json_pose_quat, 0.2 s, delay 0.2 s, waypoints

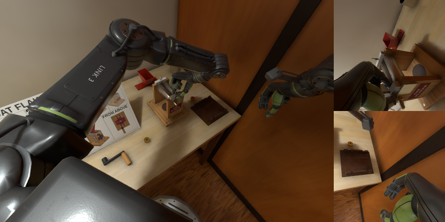R 525 -149 1022, -17 -5 -98, 95 25 -18, 28, tips 15 25 124, 24 68 125, 7 69 125, -10 40 66, -21 39 59. L 516 188 959, -45 28 -85, -54 -84 1, 2, tips 16 -34 123, 17 -57 125, 7 -45 62, -10 -43 56, -22 -42 51. Base. Head 25 52. Camera 93 31 1421, 56 26 -79, 42 -91 0
{"right": {"position": [0.525, -0.149, 1.022], "rotation": [0.052, -0.610, -0.788, 0.072], "gripper": 0.028, "thumb": [0.015, 0.025, 0.124], "index": [0.024, 0.068, 0.125], "middle": [0.007, 0.069, 0.125], "ring": [-0.010, 0.040, 0.066], "little": [-0.021, 0.039, 0.059]}, "left": {"position": [0.516, 0.188, 0.959], "rotation": [0.073, -0.921, 0.273, 0.268], "gripper": 0.002, "thumb": [0.016, -0.034, 0.123], "index": [0.017, -0.057, 0.125], "middle": [0.007, -0.045, 0.062], "ring": [-0.010, -0.043, 0.056], "little": [-0.022, -0.042, 0.051]}, "base": [0.000, 0.000, 0.000], "head": [0.436, 0.906]}

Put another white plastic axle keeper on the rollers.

{"right": {"gripper": 0.029, "thumb": [0.015, 0.024, 0.124], "index": [0.024, 0.068, 0.126], "ring": [-0.010, 0.040, 0.065], "little": [-0.021, 0.039, 0.058]}, "left": {"position": [0.516, 0.187, 0.959], "rotation": [0.072, -0.921, 0.275, 0.266], "gripper": 0.010, "thumb": [0.016, -0.026, 0.124], "index": [0.016, -0.065, 0.126], "middle": [0.007, -0.045, 0.063], "little": [-0.021, -0.042, 0.051]}, "base": [0.000, 0.000, -0.001], "head": [0.426, 0.907]}
